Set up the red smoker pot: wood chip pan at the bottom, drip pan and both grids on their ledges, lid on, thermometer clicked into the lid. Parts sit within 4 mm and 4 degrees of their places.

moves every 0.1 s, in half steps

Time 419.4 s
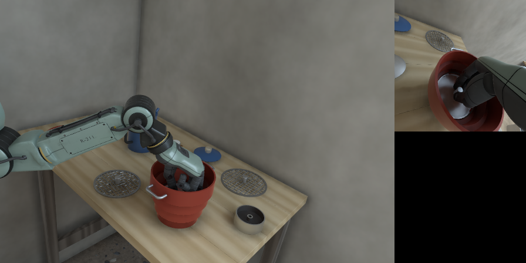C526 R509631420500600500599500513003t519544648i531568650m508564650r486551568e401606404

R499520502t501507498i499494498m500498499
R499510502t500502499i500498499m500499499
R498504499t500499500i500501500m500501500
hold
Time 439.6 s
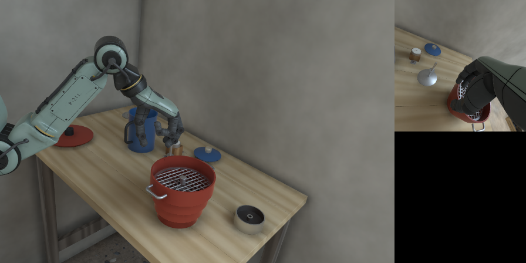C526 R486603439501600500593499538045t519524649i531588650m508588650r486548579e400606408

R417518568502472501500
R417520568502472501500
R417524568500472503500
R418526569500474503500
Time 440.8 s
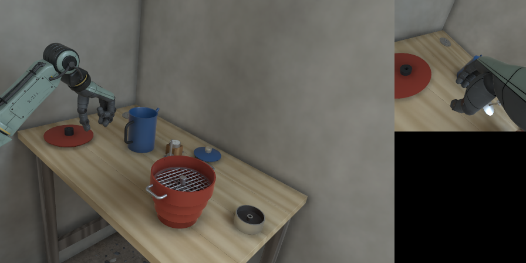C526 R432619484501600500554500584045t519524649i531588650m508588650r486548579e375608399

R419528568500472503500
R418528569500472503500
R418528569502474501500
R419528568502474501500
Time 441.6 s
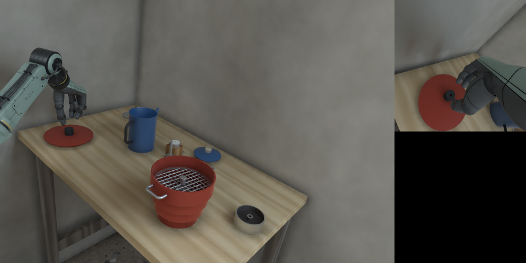C526 R402628508500600500523500597045t519524649i531588650m508588650r486548579e378608403

hold
R500504500
R499520502
R499538502
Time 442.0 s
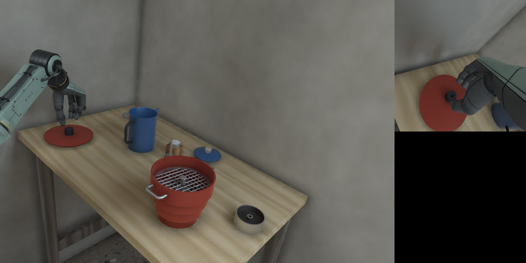C526 R402630508500600501523499597045t519524649i531588650m508588650r486548579e378608402

R499546502
R499544502t501503500i500497500m500497500
R500534500500500500500t501506500i500494500m500494500
R498524499t500506500i500494500m500494500
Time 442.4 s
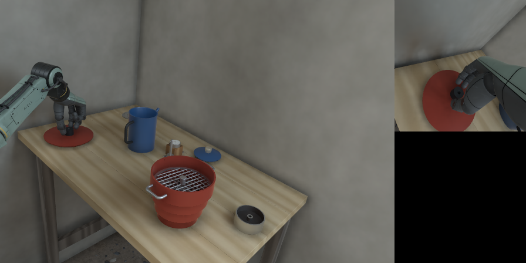C526 R402640509500600500523500597039t519527649i531585650m508585650r486548579e377608399

R498512499t500505500i500493500m500494500
Rt500504500i500493500m500494500
Rt500504500i500493500m500494500
Rt500504500i500493499m500498499
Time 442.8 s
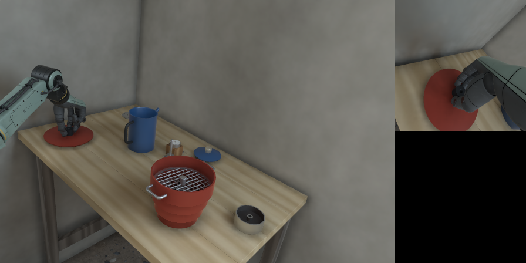C526 R402641508500600500523500597026t520533649i531576651m508579651r486548579e377608399

Rt500505500i500493500
Rt500506499i500496499m500494498
Rt501516495i499492497m499489496r500501497
Rt502522492i498489495m499486495r500500496
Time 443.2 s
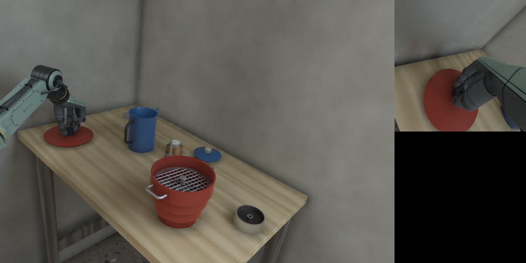C526 R402641508500600500523500597022t519534649i531573650m508578650r486548578e377608399

Rt502522493i498490496m499488495
Rt502523493i498489497m499487496r500500497
Ri498489497r500500497
Rt503524492m500486495r500501497
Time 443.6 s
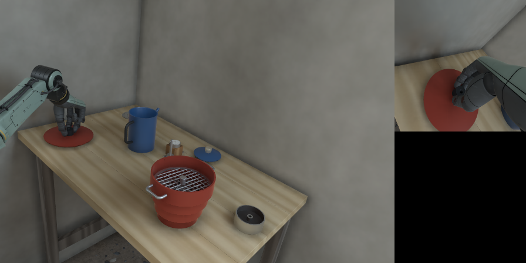C526 R402641508500600500523500597021t519535648i531572650m507577650r486548574e377608399

R502498501t503525492i498489496r500501497
Rt503526492r500501497
Ri498488496r500501497
Rt502527491m499486494r500501497
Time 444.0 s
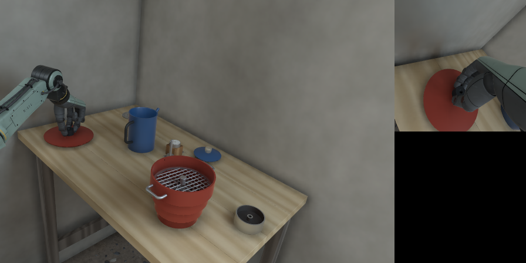C526 R402641509500600500523500597021t520535649i531572650m508576650r486550570e377608399

Rt502528490r500501498
Rm499485494r500502498
R500488500t503529490i497487495
R500472500t503530490
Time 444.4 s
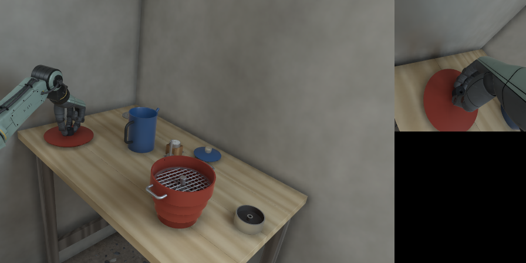C526 R402641509500600500523500597020t520535648i531572650m508576650r486552567e377608399

R504446498t503531489i497486495m499483493
R510418490500502500500
R521404481500506500500
R535406471500512500500
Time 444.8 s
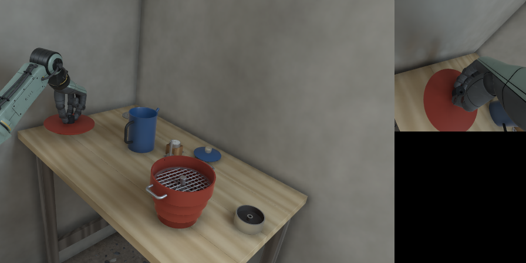C526 R404625506500600501525499597020t520535649i531572650m508576651r486552567e378608403

R548414461497516500500
R559424452497520500500
R570438444498522499500
R573448439498524499500
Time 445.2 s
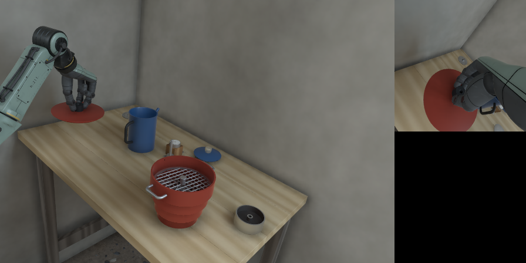C526 R417609496500600501538499592020t520535649i531572650m508576651r486552567e381608408

R577458434498526499500
R579466434498526499500
R581472435498526499500
R582476434498526499500
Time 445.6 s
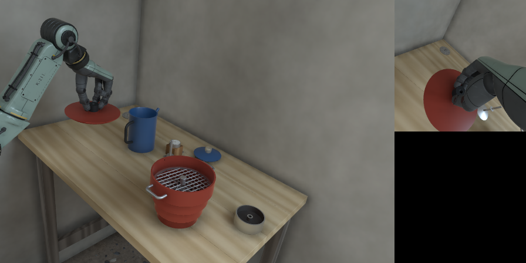C526 R434602482499600501556499583020t520535649i531572650m508576651r486552567e384608410

R582480431498526499500
R582486431498526499500
R583488432498528499500
R583488432498528499500
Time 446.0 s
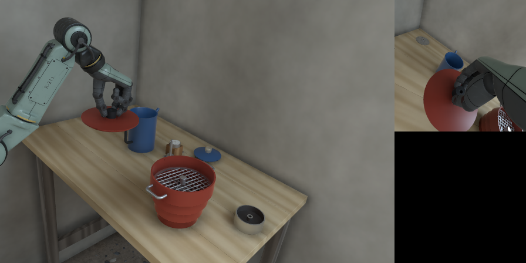C526 R452599467499600501571500570020t520535649i531572650m508576651r486552567e389608410

R583490432498526499500
R583490432498526499500
R583490429498528499500
R583488429497528498500
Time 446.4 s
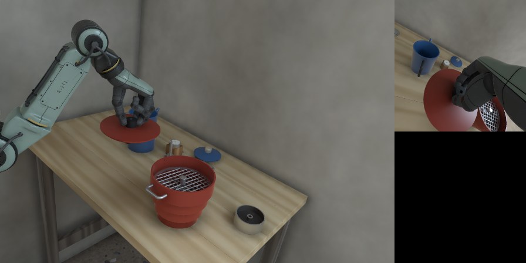C526 R470597452499600501584500555020t520535649i531572650m508576651r486552567e397606411

R583488432497528498500
R583490432498528499500
R582490431498528499500
R583488429498528499500
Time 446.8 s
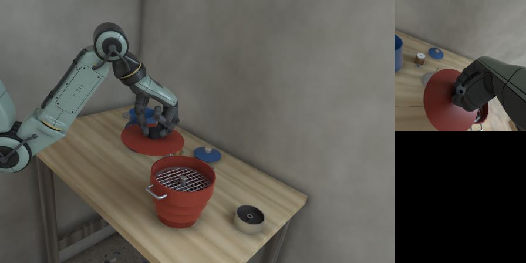C526 R488596437499600501593500536020t520535649i531572650m508576651r486552567e408604409

R583488432498526499500
R582488434498526499500
R571490443498524499500t502531488i497485494
R553490454500518497500
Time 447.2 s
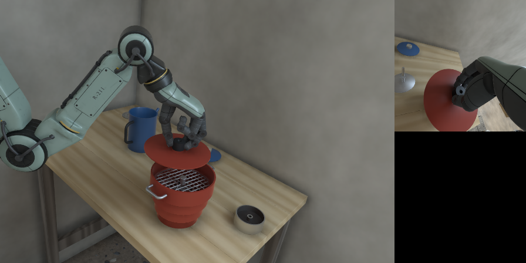C526 R506594423499600501598501518020t520535648i531572650m508576651r486552567e419599407

R533492472500512497500
R514494488
hold
hold
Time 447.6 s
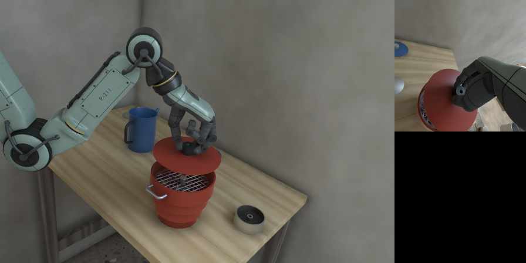C526 R510593420500600501599500513020t520535648i531572650m508576651r486552567e422598406

hold
R499512502
R498528506
R496536505
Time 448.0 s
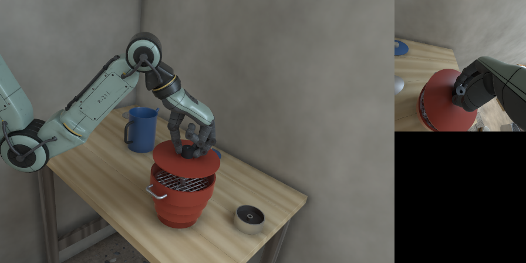C526 R510597420500600500599500513020t520535648i531572650m508576651r486552567e419600406

R498536503
R497534500
R498526499
R498518499
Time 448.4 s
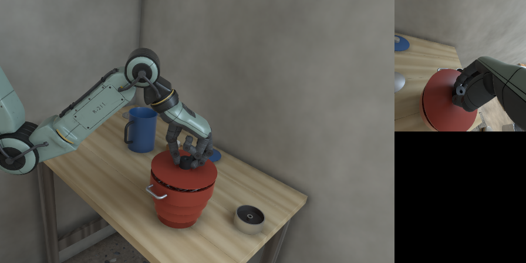C526 R510605420500600500599500513020t520535648i531572650m508576651r486552567e414602406

R500516500t501524492i498489496m500487495
R500510500t500508498i499496499m500496498
Rt500499500i500501500m499500500
Rm500501500
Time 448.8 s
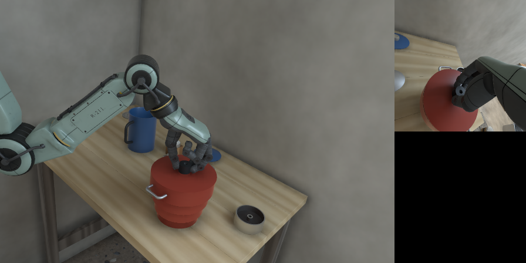C526 R510608421500600500599500513023t520533649i531573650m508577651r486552567e412602406

Ri500501500m500501500
Rt500500499i500501500m500501500
Rt500498500i500503500m500503500
Rt500494500i500509499m500506499r500498504
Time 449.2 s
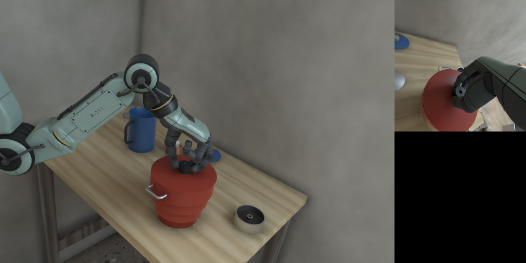C526 R510607420500600500599500513028t520531648i531576650m508580651r486552567e412602406

R500502500t500492500i500511500m500507499r500497507
Rt500494500m500506499r500497508
Rt500498500m500503500r500499507
Ri499502500r500500505
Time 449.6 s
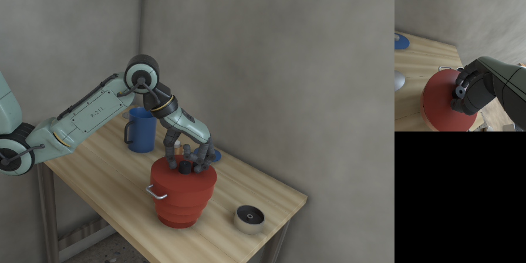C526 R510608420500600500599500513043t520525648i531586650m508587650r486549577e412602406

Rr500500503
R499498502r500500502
R499484502t500496500i500504500m500504500
R499466502t500494500i500506500m500505500
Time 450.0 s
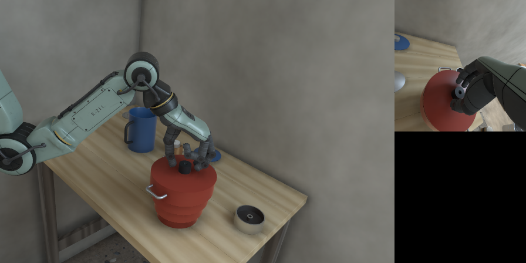C526 R510605421500600500599500513047t520523648i530589650m508590650r486549579e413602406

R498448516500496500500
R498438538500492500500
R494454567500488500500
R489478591500484500500
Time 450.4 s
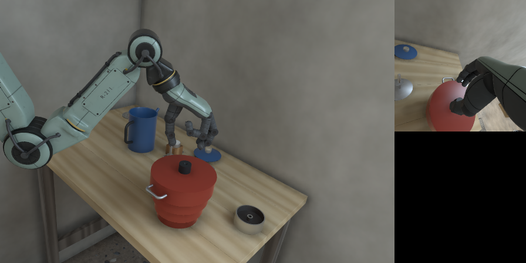C526 R509595432500600500598500520054t520519648i530593650m508592650r486549579e420599409

R488498602500480500500
R488510602500480500500
R489518601500480500500
R490522599502480501500
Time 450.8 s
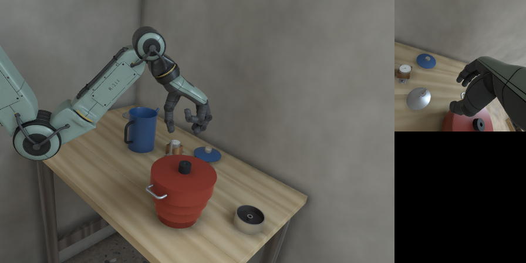C526 R506597454500600499594500535054t520519648i530593650m508592650r486549579e420598417

R489524601502480501500
R489524601501480498500
R490528599501480498500
R489532598503482500500
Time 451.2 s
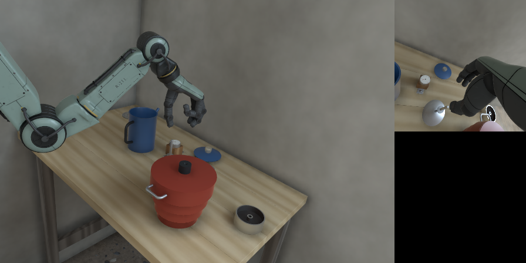C526 R504603476500600499587501549054t520519648i530593650m508592650r486549579e419597424

R488538595503482500500
R491546592503482500500
R492556583503484500500
R493564569501486498500
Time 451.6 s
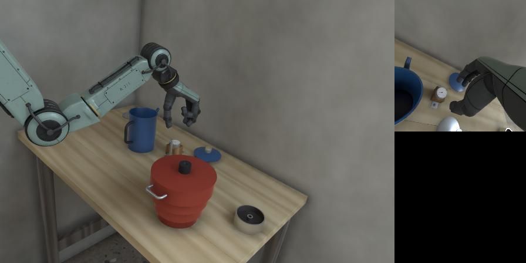C526 R501614496500600499580501560054t520519648i530593650m508592650r486549579e418596430

R496562544501490498500
R498552520
R499530504
R500510500
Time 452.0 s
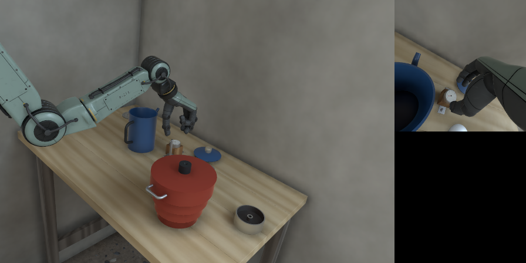C526 R501623501500600500578500562054t520519648i530593650m508592650r486549580e416597431

hold
hold
R501500498
hold
hold
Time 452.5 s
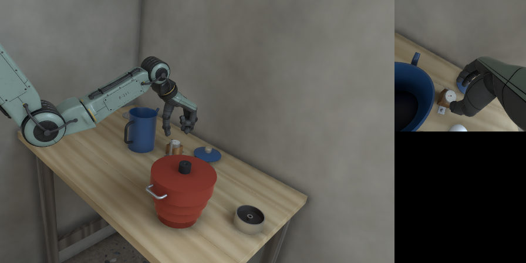C526 R501623500500600500578500562054t520519648i530593650m508592650r486549580e416597430

R501502498
hold
hold
hold
R498518499
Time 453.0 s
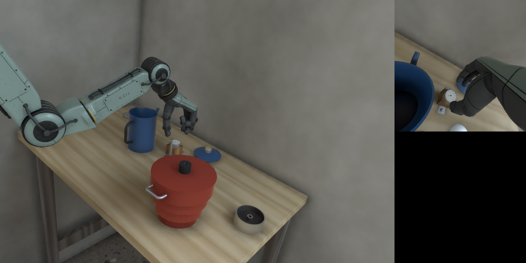C526 R501624500500600500578500562054t520519648i530593650m508592650r486549580e416597430

R498538499
R498546499
R500544500t500503500i500498500m500498500
R500534500t500506500i500495500m500494500
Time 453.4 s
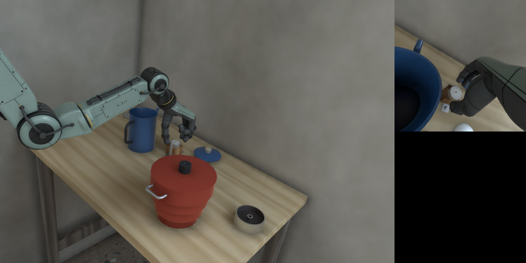C526 R501633500500600500578500562053t520520648i530592650m508592650r486549580e413598429

R500524500i500495500
Rt500504500i500495500m500494500
R498504499t500503500i500495500m500498500
R498502499t500503500i500494500m500500499
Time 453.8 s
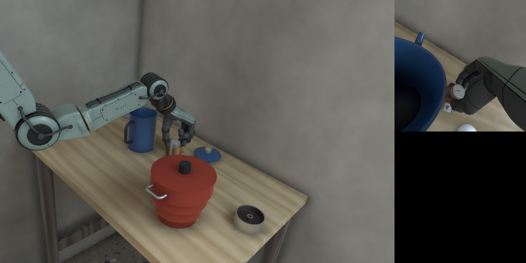C526 R501636500501600500578499562041t520526648i530586650m508587650r486549580e413599428

Rt500503500i500494500m500500499
Rt500504500i500494500
Ri500500499
Rt500505499i500495499m500497500
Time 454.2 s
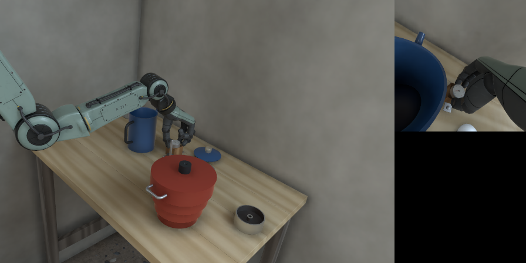C526 R501636500501600500578499562037t520529649i531583650m508587650r486549580e413599428

Rr500500499
Ri499493499m500497499r500500498
Rt501505499m500496499r500500497
Rt501506499i499493499
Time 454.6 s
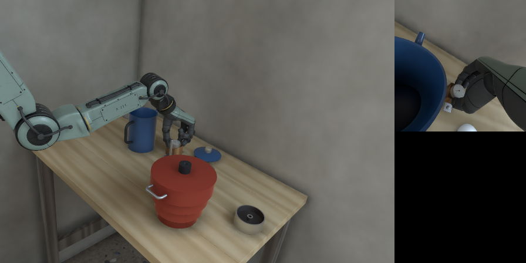C526 R501636500501600500578499562035t519529648i531582650m508586649r486549577e413599428

Rt501507499r500500498
R498498499t501508498i499492498m500496499
R498482499t501510498i499491498m500495499
R498462499
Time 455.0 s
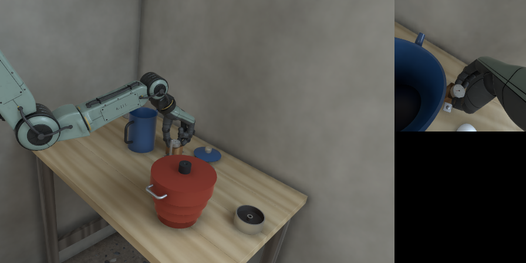C526 R501634500500600500578500562034t519530648i531582651m508584649r486549576e413599428

R498448499t502511498i499490498m500495499r500501499
R500442500t503513497i498489497
R501426498499500502500
R502412494t503515497i498487497m499496499r500500499
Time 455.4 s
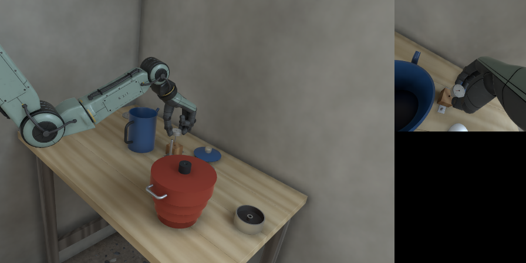C526 R501621500500600500579500562032t519531648i531581650m508582649r486550575e416597430

R502404484499502502500t503516497m499495499
R503402475500506500500t503518496r500500499
R505406462500508500500t503519495i498486496r500500499
R506414447499510502500
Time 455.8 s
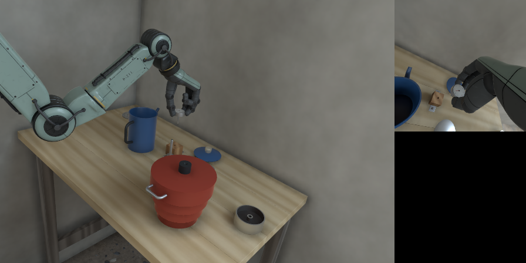C526 R501600494501600500581499559031t519531648i531581651m507581649r486550574e422593433

R507428431499512502500t503520495i498485496m500495498r500500499
R511444417499516502500t503521495m500494498
R511464407499518502500t504522494i498484496
R511480402500520500500t504523493i498483495m500493497r500500499
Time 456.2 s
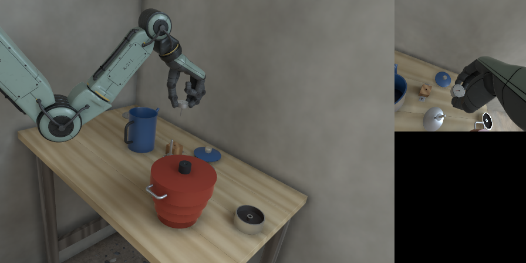C526 R503588477500600500587500549031t519531648i531581651m508581649r486550573e427592429

R511494399500520500500
R512504398499520502500t504525493i497482495
R512508398497520500500
R512508398497520500500t504527492m500492498r500501499
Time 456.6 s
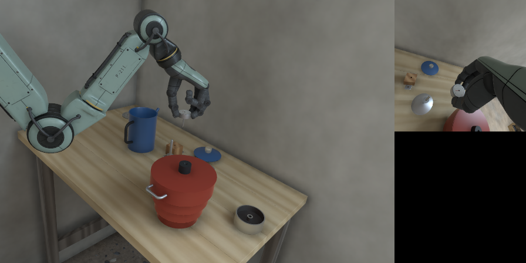C526 R506588455500600501593500536030t520531648i531581651m508580648r486550572e426595420

R509508398499520502500t504528491i497481494m500492497
R510510401499520502500t504529491i497480494m500491497
R510510401498520499500r500500499
R511508407498518499500t504530490i497479493m500490496
